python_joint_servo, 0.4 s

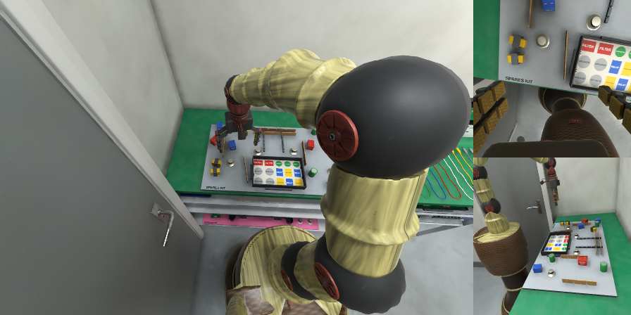R joints -12 -1 22 106 0 53 12, 497 107 1108, 0 -1 -100, 0 -100 1, 132. Torso joints 254. Base. Camera 49 192 1731, 53 -9 -84, -16 -99 1
arm.servo_j([-0.211, -0.015, 0.376, 1.851, 0.000, 0.927, 0.209])
arm.gripper.move(0.132)
torso.move(0.254)
base.move(0.000, 0.000, 0.000)

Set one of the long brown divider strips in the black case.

arm.servo_j([-0.213, -0.011, 0.376, 1.848, 0.000, 0.927, 0.214])
base.move(0.001, 0.002, -0.001)
